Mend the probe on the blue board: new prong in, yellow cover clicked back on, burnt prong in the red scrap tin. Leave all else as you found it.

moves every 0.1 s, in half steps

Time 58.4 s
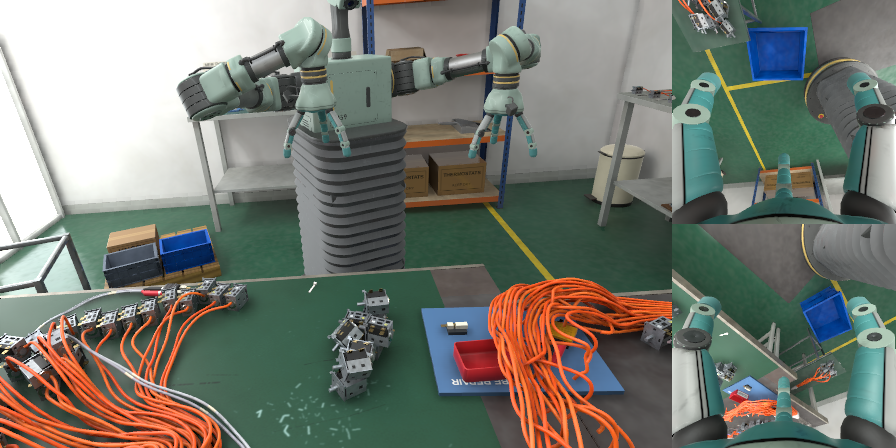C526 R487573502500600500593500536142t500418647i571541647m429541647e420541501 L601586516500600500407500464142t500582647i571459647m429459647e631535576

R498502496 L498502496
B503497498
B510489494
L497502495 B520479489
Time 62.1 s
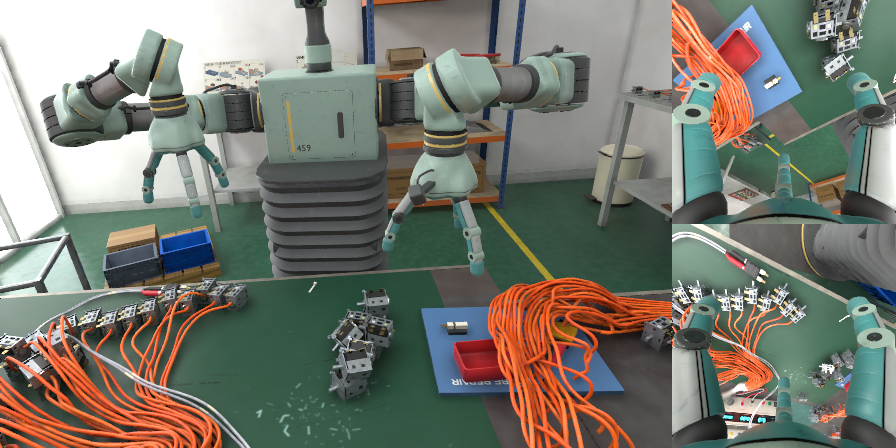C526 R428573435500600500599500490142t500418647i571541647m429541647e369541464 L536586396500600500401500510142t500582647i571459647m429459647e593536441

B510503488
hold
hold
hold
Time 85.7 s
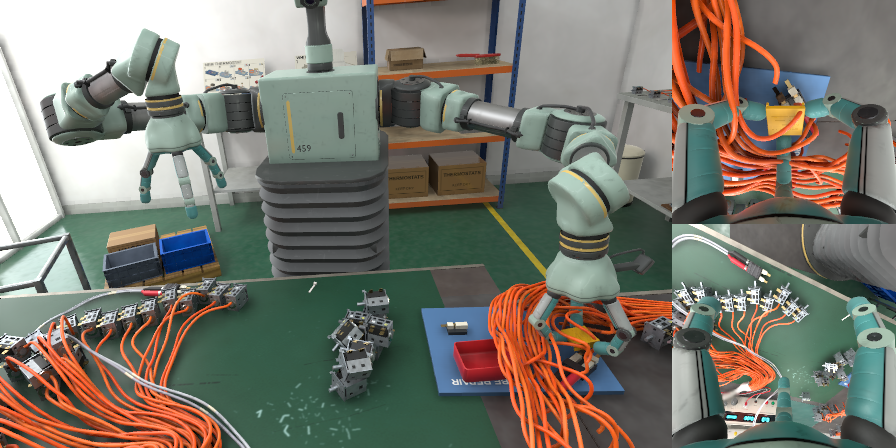C526 R427573435500600500599500489142t500418647i571541647m429541647e368541464 L585620376507599490555488418040t500531635i524486633m479488631e608562447

L499516498t500499498i498502500m501501501
L499518498t500498497i495505496m505503497
L500520500t500496496i492508493m509505494
L498520501t500492496i489508493m511505494
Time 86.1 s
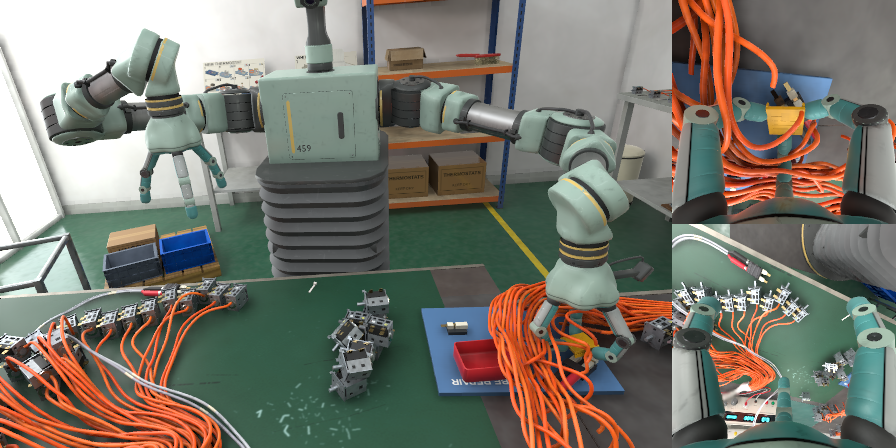C526 R427573434500600500599500489142t500418647i571541647m429541647e368541464 L585623375507599490555488418037t500531633i523486633m481489632e608563447

L499520503i490507494m509504495
L499518503
L499516503
L499512503i490507494
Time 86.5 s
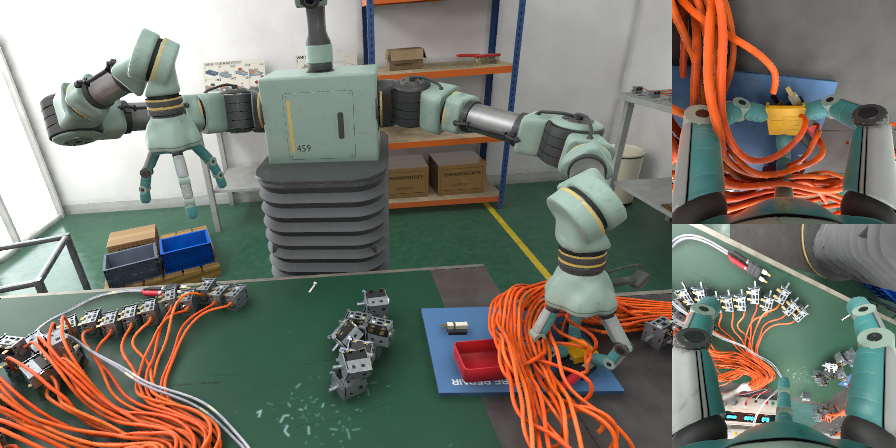C526 R427573434500600500599500489142t500418647i571541647m429541647e368541464 L585626375507599490555488418036t500530633i522486633m482490631e607565447

L497510503
L497510503
L497510503
L498510505
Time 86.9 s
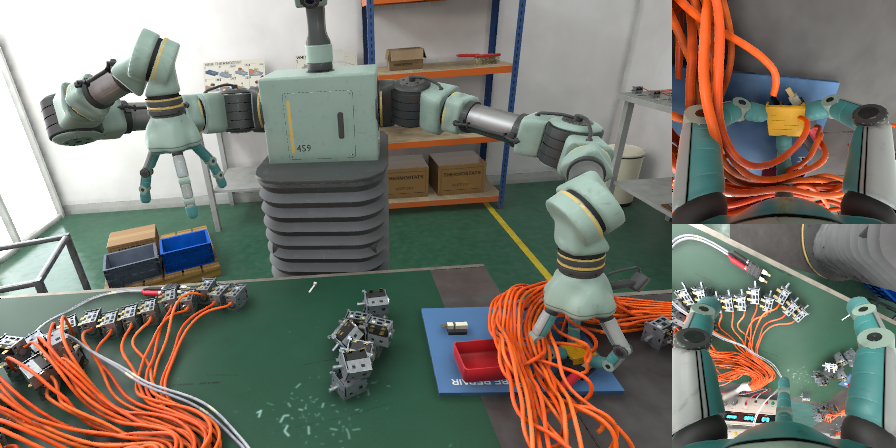C526 R427573435500600500599500489142t500418647i571541647m429541647e368541464 L585627375507599489555487418035t500530632i523486633m482490630e607566447

hold
hold
Lt500494498i490508493m507504497
hold
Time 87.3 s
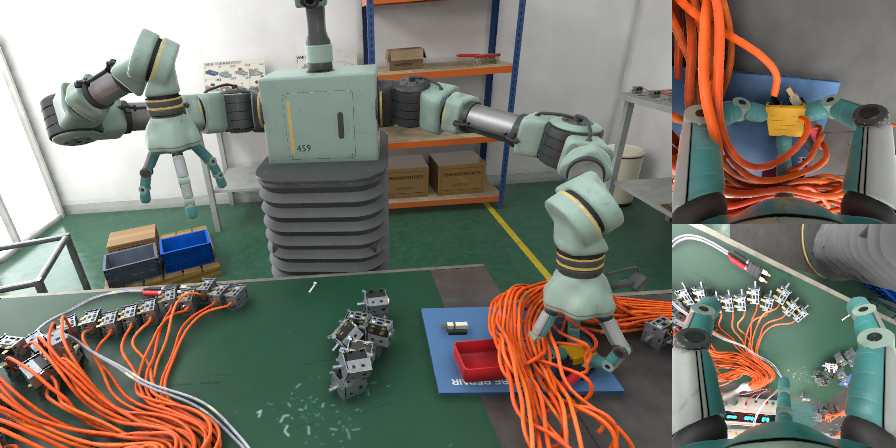C526 R427573435500600500599500489142t500418647i571541647m429541647e368541464 L585628376507599489555487418035t500530632i523487633m482490630e608566447

hold
L497508503
Lt500494499i491508494m506503498
Lt500495500i492507495m505502499
Li493507495m504501499
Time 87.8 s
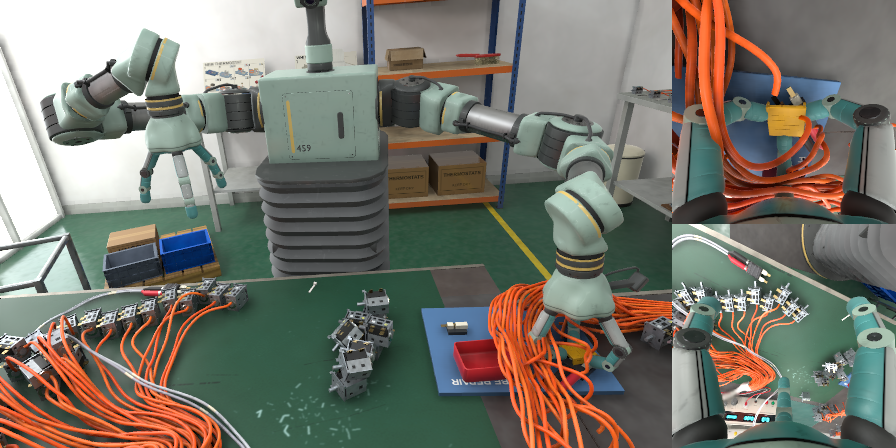C526 R427573435500600500599500489142t500418647i571541647m429541647e368541464 L585628376507599489556487418035t500531632i523487633m482490630e608566447

L499504503
L499500503i494506495
L499490503t500496500i494506496m503501500
L498480505i494505496
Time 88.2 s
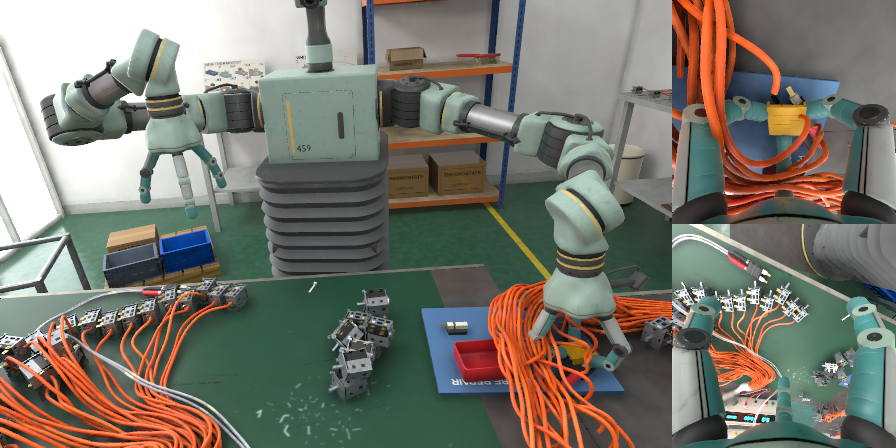C526 R427573434500600500599500489142t500418647i571541647m429541647e368541464 L585627376507599490555488418037t500532634i523488632m482490631e608565447

L498472505
L499470503t500495498i494504497m503502498
L499478503
hold
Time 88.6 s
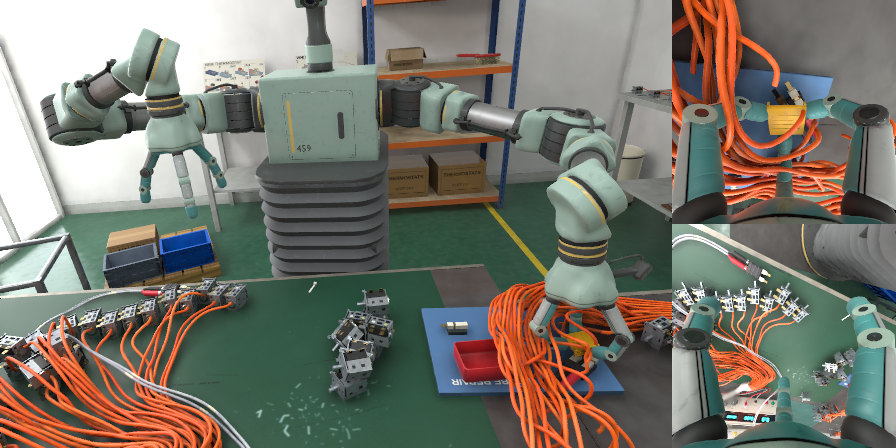C526 R427573435500600500599500489142t500418647i571541647m429541647e368541464 L585622376507599490555488418037t500532634i523488632m482490631e608563447

hold
hold
L491470519499494503500
L483440539500488504500
L473422565501480506500
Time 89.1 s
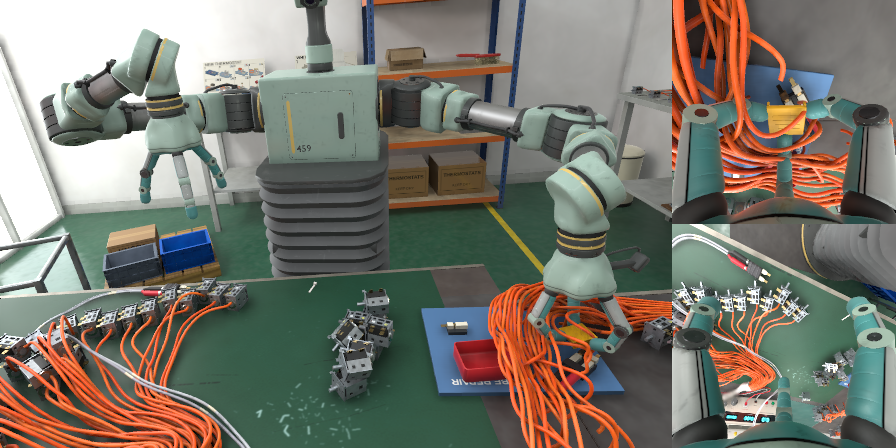C526 R427573434500600500599500489142t500418647i571541647m429541647e368541464 L584618378506599490558488419037t500532634i523487632m481490631e610561449

L464432589502474510500
L456456613503466512500
L450480629505460515500
L445506638505458515500
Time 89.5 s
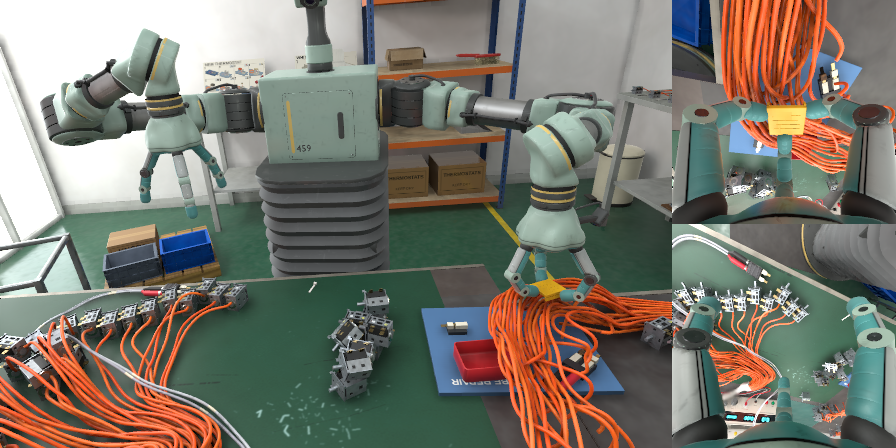C526 R427573435500600500599500489142t500418647i571541647m429541647e368541464 L577609395502600491572493431037t500532634i523487632m481490631e617558457

L446526635507458515500
L451546622506462513500
L458564603506468513500
L467578577505476511500e515524533
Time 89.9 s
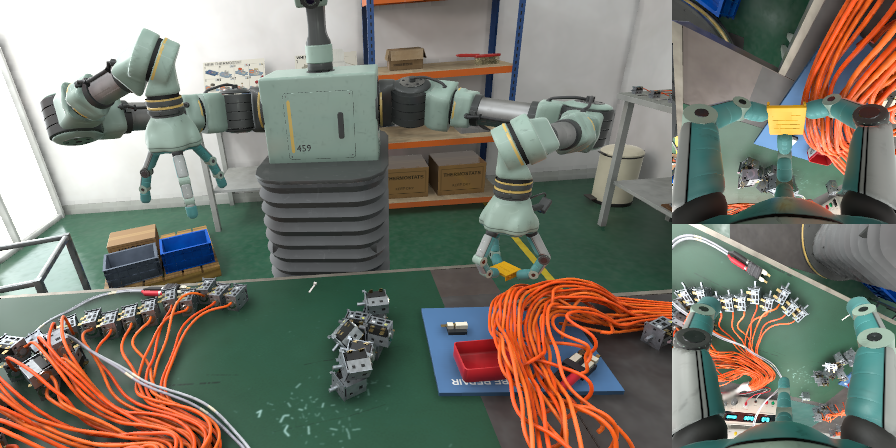C526 R427573435500600500599500489142t500418647i571541647m429541647e368541464 L569615416496600493586500449037t500532634i523487632m481490631e623562467

L477584555505484506500
L486578535504490505500
L490566522
L494546511
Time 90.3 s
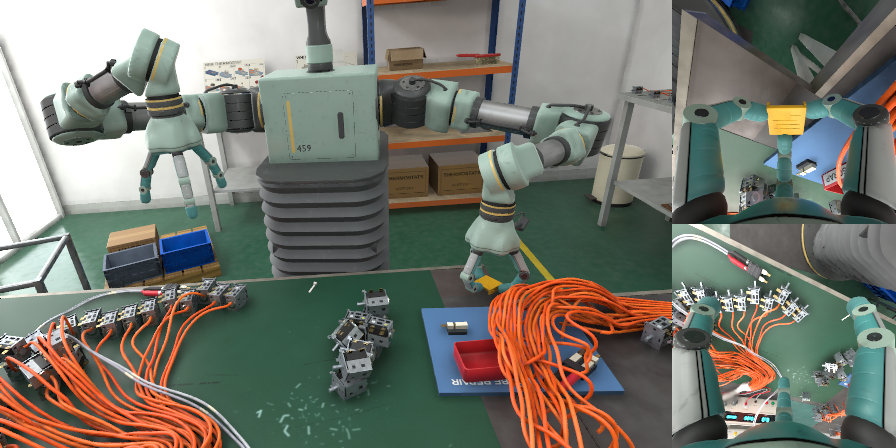C526 R427573434500600500599500489142t500418647i571541647m429541647e368541464 L565628423493600495590504456037t500532634i523487632m481490631e624567470

L496528506
L497512503498498501500
hold
hold
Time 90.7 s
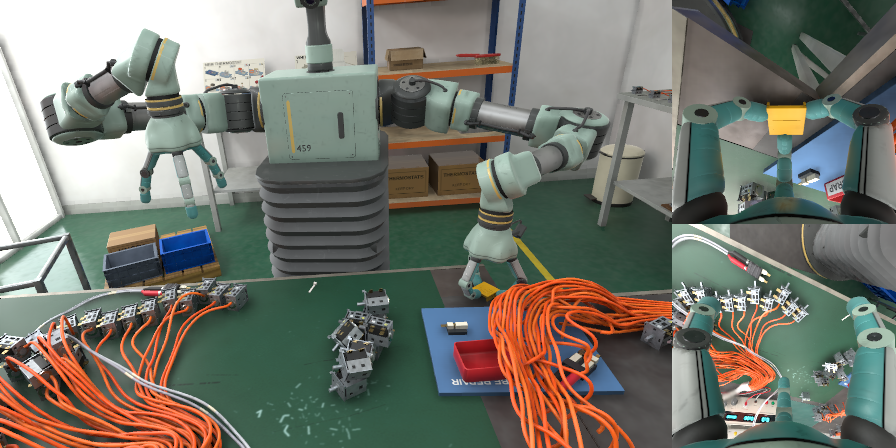C526 R427573435500600500599500489142t500418647i571541647m429541647e368541464 L565631424493600495590504457036t500531633i523487632m481490631e624568471

L499504503
hold
Lt500497499i497504498m503501498
L499502503t500499500i499501500m501501500
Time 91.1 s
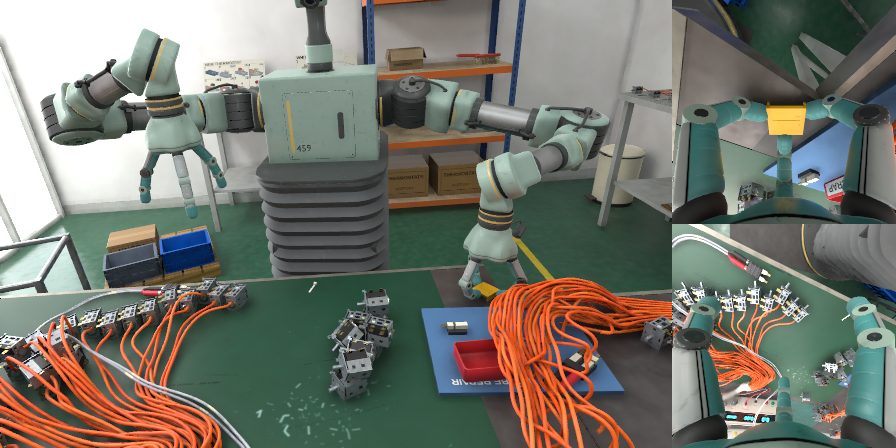C526 R427573435500600500599500489142t500418647i571541647m429541647e368541464 L565631424493600495590504457037t500531633i523487632m481490631e624568471

L499500503t500501501i501500500m499500500
L499496503t500502502i501499500m498499500
L499492503t500504505i502499500m497498500
L499484503t500505506i503498500m496498500
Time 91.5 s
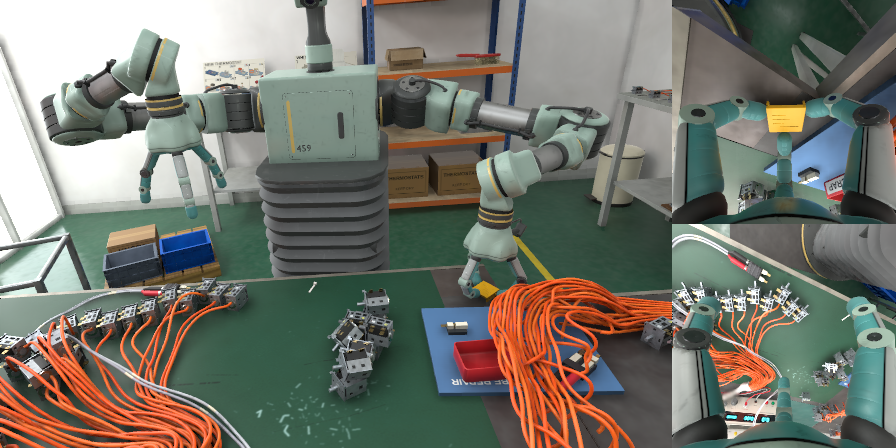C526 R427573435500600500599500489142t500418647i571541647m429541647e368541464 L565630424492600495590505457042t500534636i525486633m479489632e624568471

L500472500500502500500t500508507i506496504m490494505
L503448492499504498500t500506504
L508426479498508496500t500500499m493495504
L515416460497512495500
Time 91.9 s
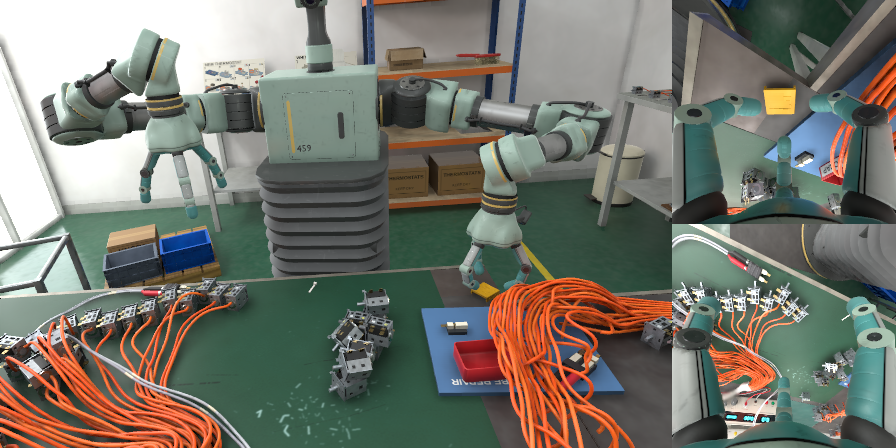C526 R427573435500600500599500489142t500418647i571541647m429541647e368541464 L566621422493600494589503454057t500539640i531482637m470483636e624565470

L521418442497518495500
L530430418498526492500t500498498
L540446396497532488500
L547464377496538486500
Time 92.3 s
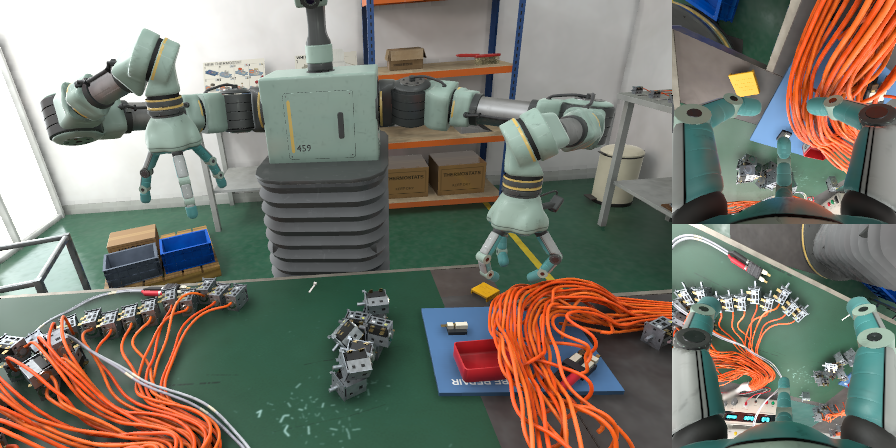C526 R427573435500600500599500489142t500418647i571541647m429541647e368541464 L572610407497600494581499441056t500536638i531482637m469482637e621560464

L551480368495540485500
L552500370495540485500
L548522381495538485500
L540546400494532487500
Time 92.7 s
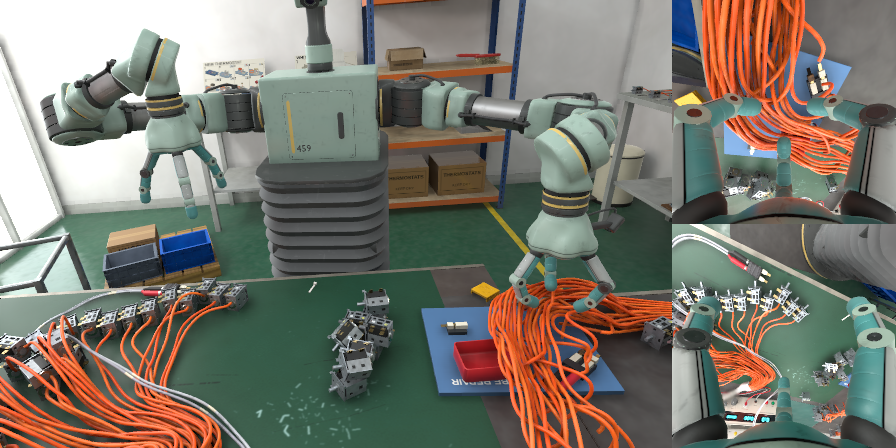C526 R427573434500600500599500489142t500418647i571541647m429541647e368541464 L581610385503600492565492424056t500536638i531482637m469482637e614558453

L530564422495526489500
L520562449497516493500
L513550470497510495500
L506528489
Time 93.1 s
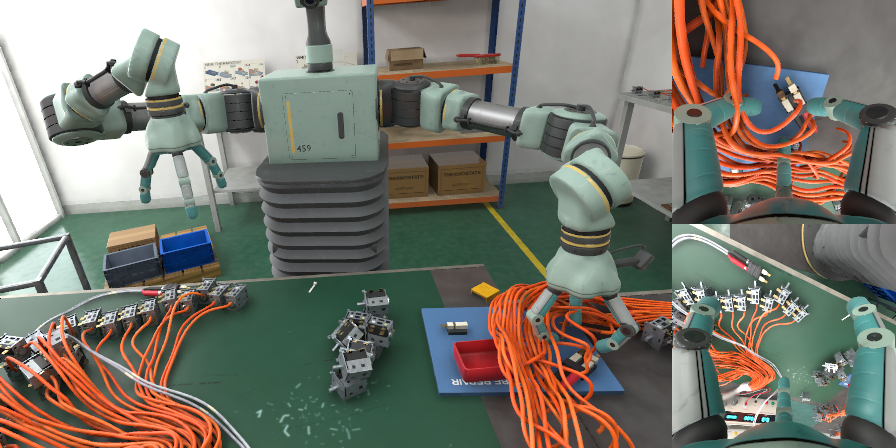C526 R427573434500600500599500489142t500418647i571541647m429541647e368541464 L584619376506599491557489418056t500536638i531482637m469482637e608561447

L501514497
hold
hold
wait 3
L499504503t500492495i493504496m508504496
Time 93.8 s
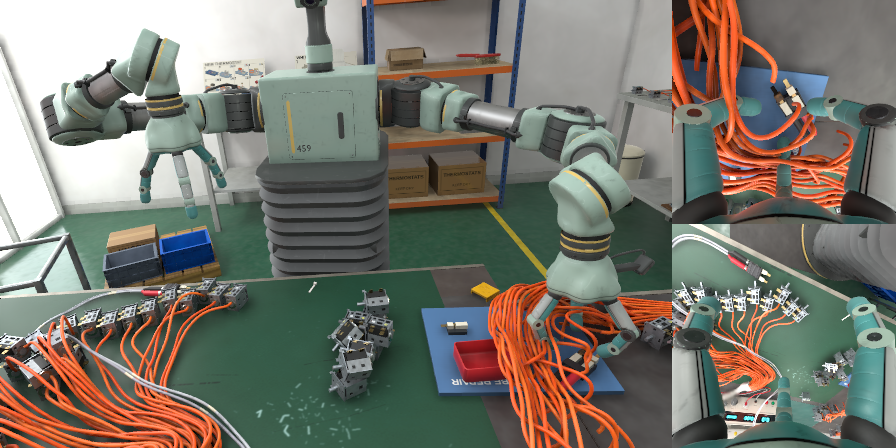C526 R427573434500600500599500489142t500418647i571541647m429541647e368541464 L585620375507599490556488418055t500536637i531482637m469482637e608562447

L499508503t500488495i489506496m511506496
L499510503i490506497
L498510501i492505499m506504499
L498510501m505503499
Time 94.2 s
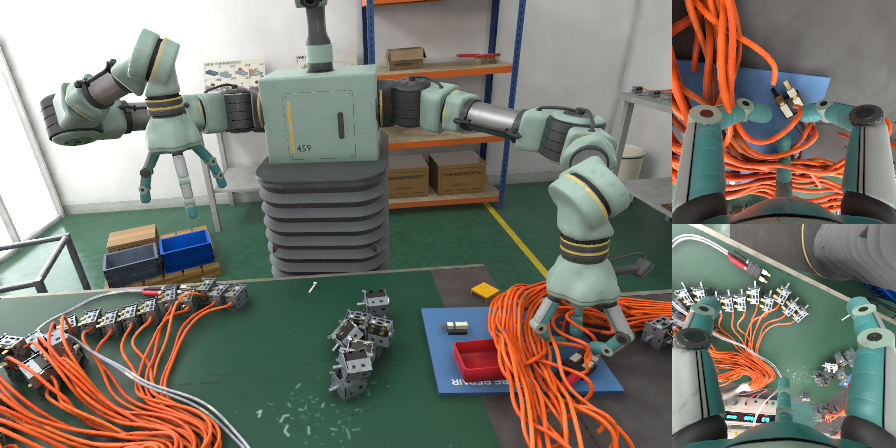C526 R427573434500600500599500489142t500418647i571541647m429541647e368541464 L585622375507599490556488418030t500524633i519489633m480488633e608563447

L499510503t500498500i495503500m505503500
L501512502499502498500t500493500
L501512502t500496499i498501498m502501498
L499516503t500498500i499500500m501501500
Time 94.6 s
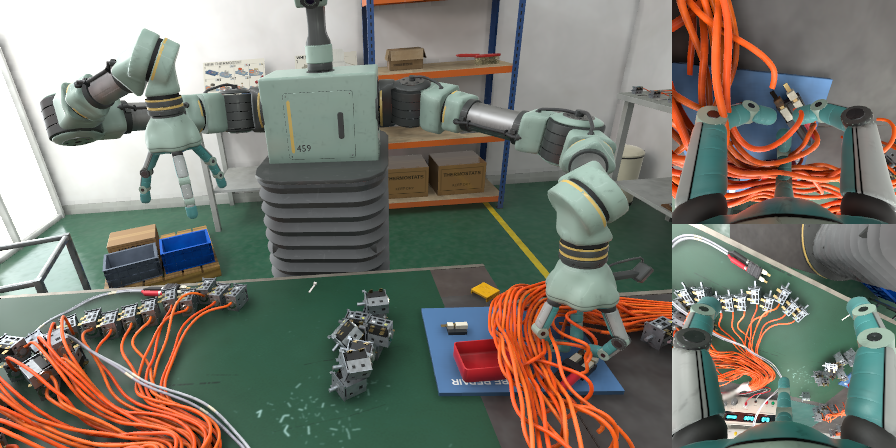C526 R427573434500600500599500489142t500418647i571541647m429541647e368541464 L585624375507599490556487418021t500519632i515491632m484491632e608563447

L499518503500500500500t500500499i498501499m502501499
L499518503t500498498i495503497m505503497
L499514503t500499500i499501500m501501500
L499512503t500497499i497502498m503502498
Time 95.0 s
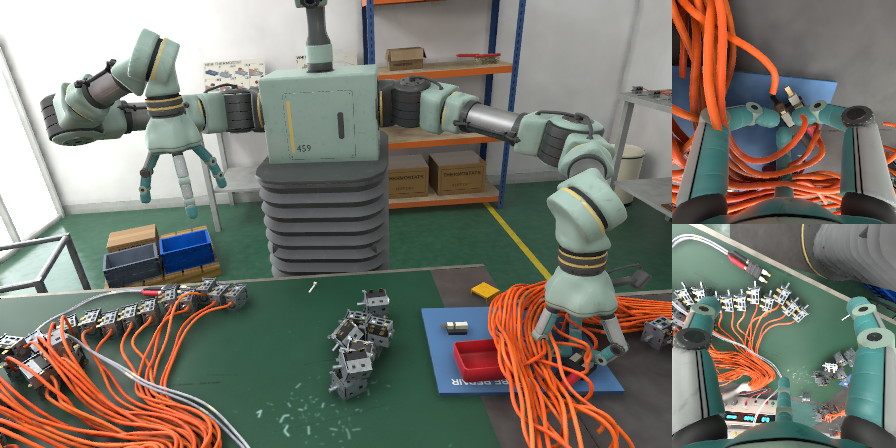C526 R427573434500600500599500489142t500418647i571541647m429541647e368541464 L585626375507599490556488418016t500518631i513493631m487493631e607565447

L499510503t500500501i501499501m499500501
L497510503t500500502i503498502m498499502
L497508503t500500501i503498502
L497510503i503498502m497498502
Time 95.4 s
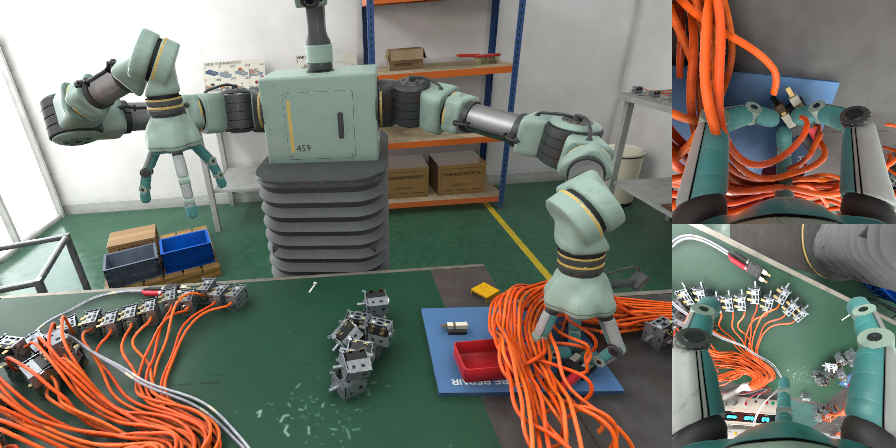C526 R427573435500600500599500489142t500418647i571541647m429541647e368541464 L585627375507599490556487418015t500518632i513493631m487493631e607566447

L498512505i504498502m497498502
Li504497503m496497503
hold
Lt500500501i504496504m495497504
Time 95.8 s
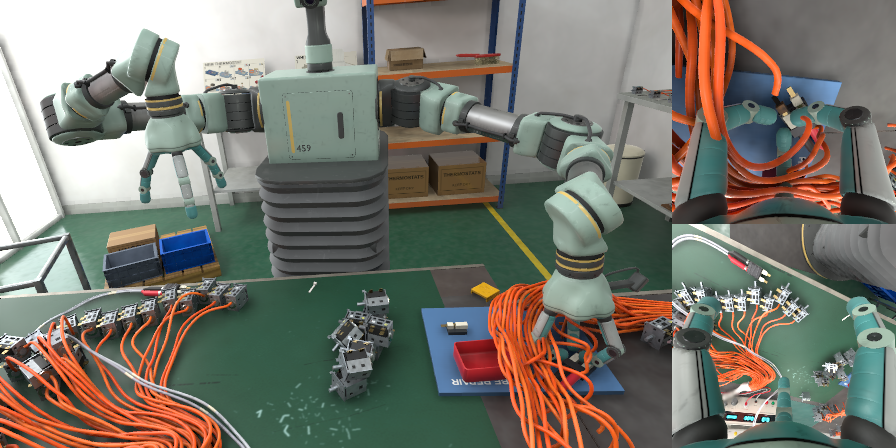C526 R427573435500600500599500489142t500418647i571541647m429541647e368541464 L585628376507599489556487418019t500516631i516491633m484491633e607566447

Li500500501m499500501
Li499501499m501501499
Lt500498502i495503499m505503499
Lt500497502i495503499m506503499
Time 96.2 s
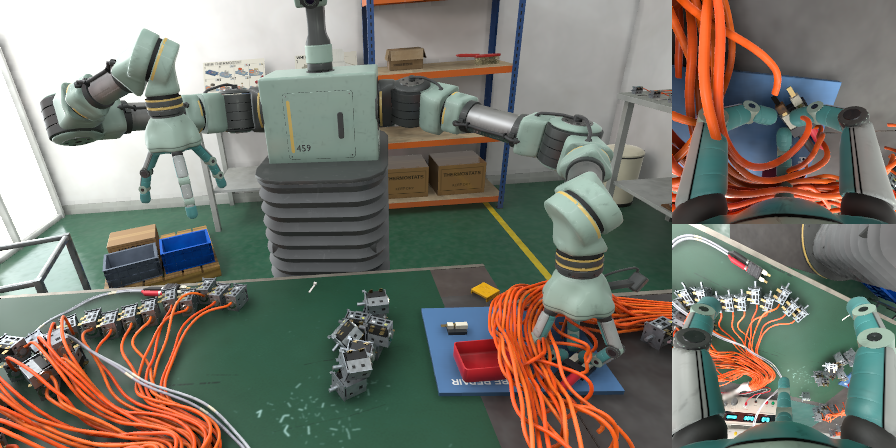C526 R427573435500600500599500489142t500418647i571541647m429541647e368541464 L585628376507599489556487418016t500515632i514492633m485491633e607566447

Lt500502501i495503499
Li495503500m505504499
Li499500500m505504499
L499508503t500501501m501502499
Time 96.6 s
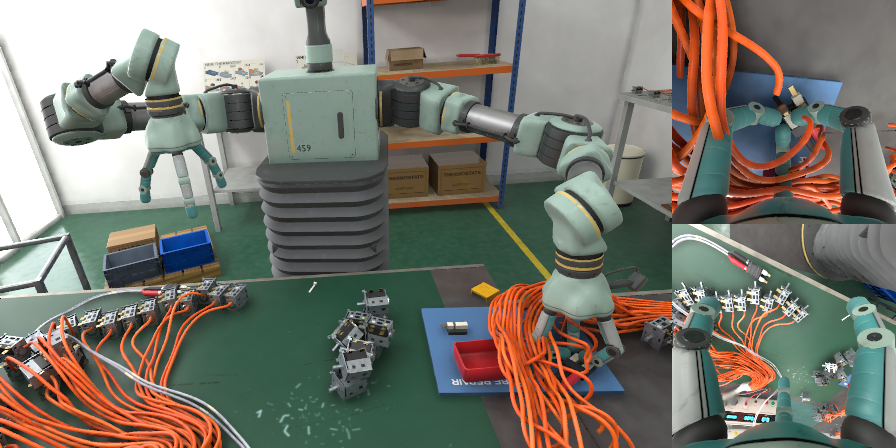C526 R427573435500600500599500489142t500418647i571541647m429541647e368541464 L585628376507599489556487418012t500517632i511494633m490493634e608566447

Lt500498499i497501498m502503497
Lt500497499i495502497m503504496
Li496503497
hold
Lm502504498
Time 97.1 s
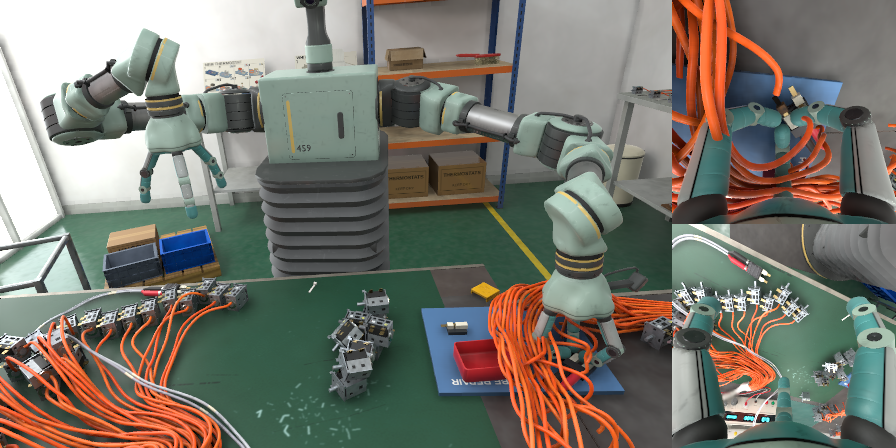C526 R427573435500600500599500489142t500418647i571541647m429541647e368541464 L585628376507599489556487418010t500516631i509495631m491492632e607566447

Li497501499
Li499500500
L499502503
L499496503m501505498
L499488503i499501499
L499478503
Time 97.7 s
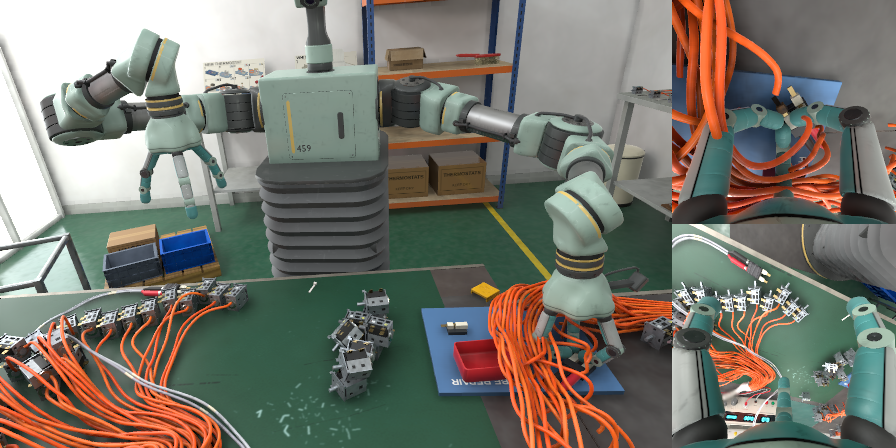C526 R427573434500600500599500489142t500418647i571541647m429541647e368541464 L585627376507599490556488418008t500516631i508495631m491494632e607566447

L499470503t500497499i498501499m503502498
L499468503
L499478503
Lt500498499i499501500m501502500
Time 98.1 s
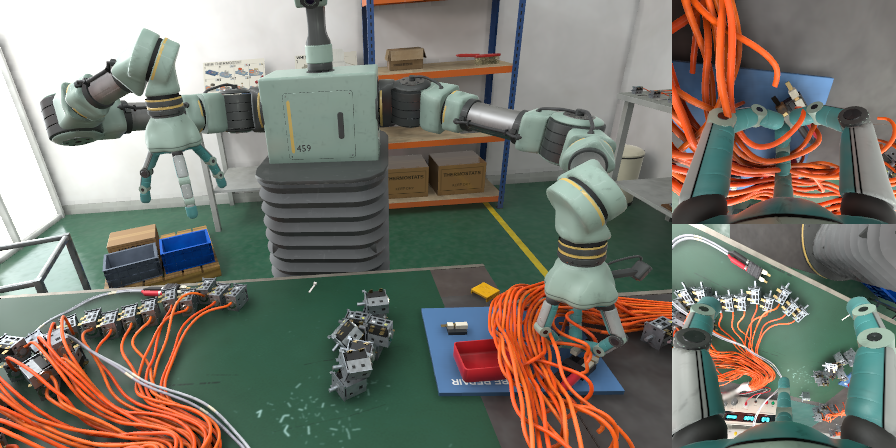C526 R427573435500600500599500489142t500418647i571541647m429541647e368541464 L585622376507599490556488418007t500515632i508495631m493494631e608563447

Lm500502500
hold
Lt500497499i498501499
L496494502
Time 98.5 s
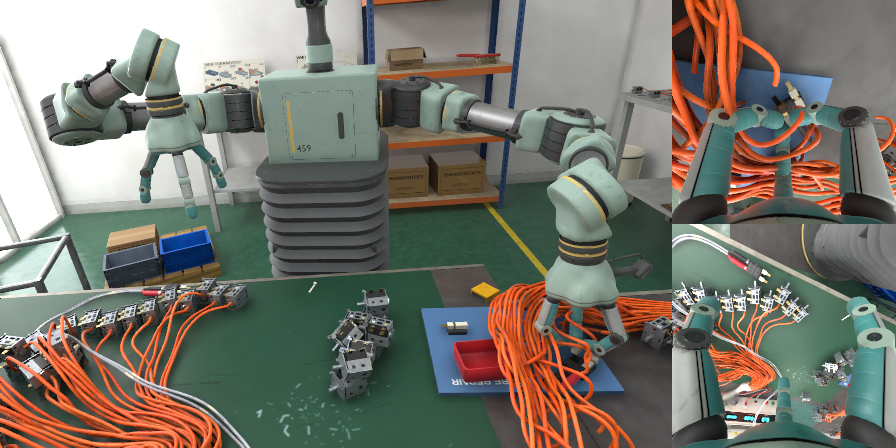C526 R427573434500600500599500489142t500418647i571541647m429541647e368541464 L585622376507599490556488418007t500515632i508495631m493494631e608563447

L484470503503506497500
L469444504506514495500
L448426507509524491500
L431424508513532490500
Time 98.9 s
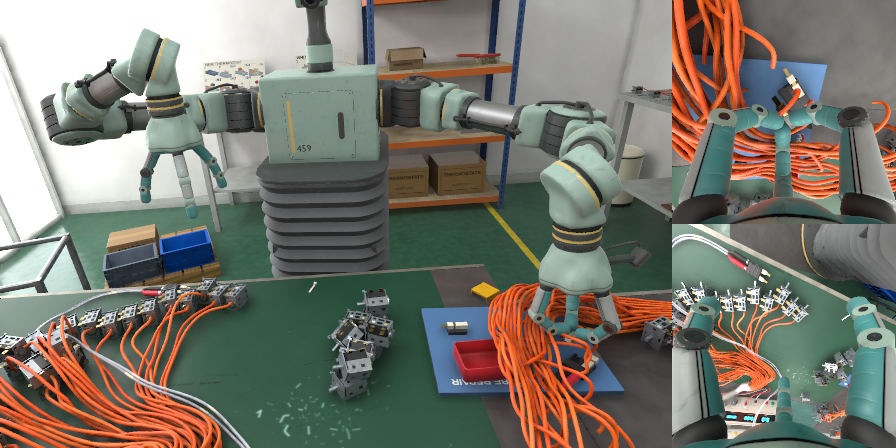C526 R427573434500600500599500489142t500418647i571541647m429541647e368541464 L581615376509599492550489414006t500515633i507495631m493494632e606558445

L408438510517542485500
L391456511523552483500
L376484513527558483500
L374508514528558485500
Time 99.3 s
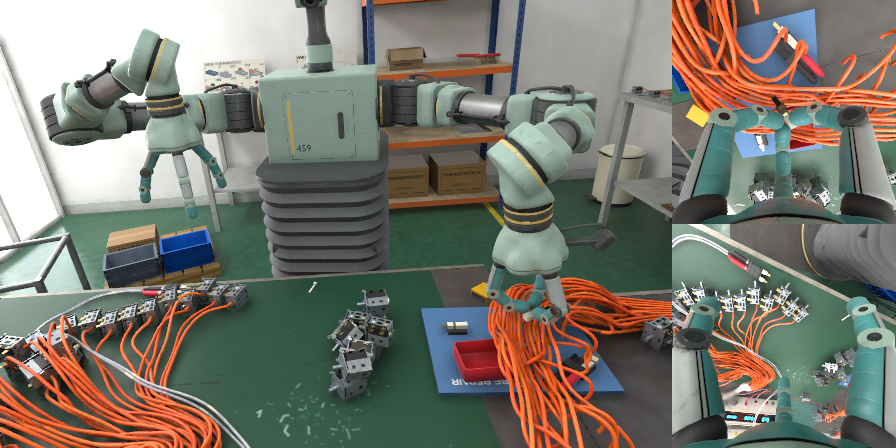C526 R427573435500600500599500489142t500418647i571541647m429541647e368541464 L564606378517599500523496403006t500515633i507495631m493494632e595550436

L391538513525550488500
L414556509521540493500
L444566508515526495500
L468564506508514498500
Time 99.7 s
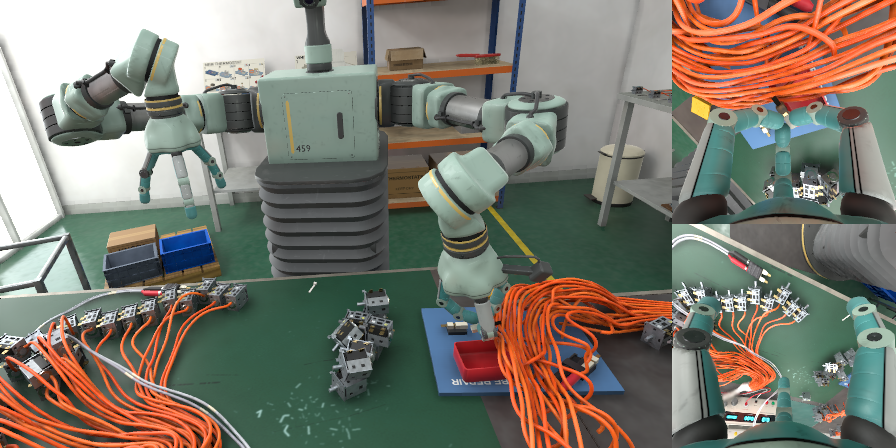C526 R427573434500600500599500489142t500418647i571541647m429541647e368541464 L548614379524597509498509400006t500515633i507495631m493494632e580551428

L486550504504506498500
L495532503500502500500t500497498i499502499m500502501
L499516503
hold
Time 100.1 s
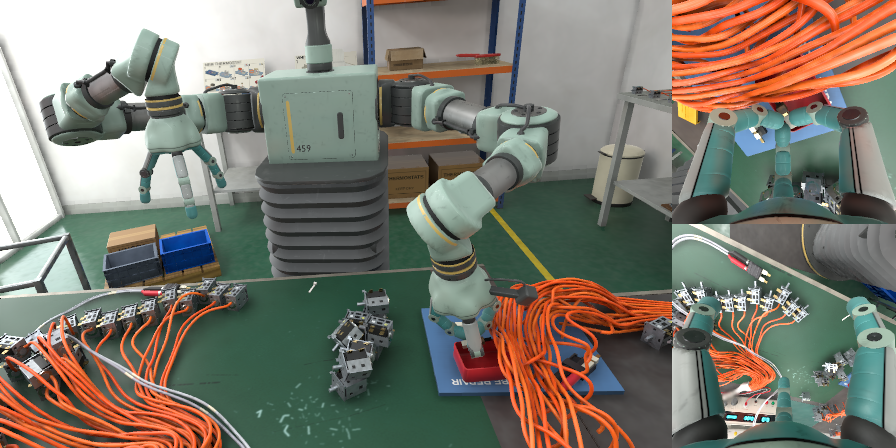C526 R427573435500600500599500489142t500418647i571541647m429541647e368541464 L546620380524596510495511401006t500515632i507495631m493494633e578555427

hold
hold
hold
hold
Lt500496498m500502499
